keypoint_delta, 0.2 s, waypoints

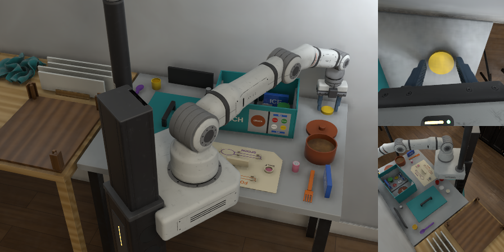R 549 1158 1589, -1 100 0, 99 1 -12, 57. Base. Camera 1177, -1 62 79, 100 1 0

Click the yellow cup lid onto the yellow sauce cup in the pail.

R500505500500501500500501500 B500500500
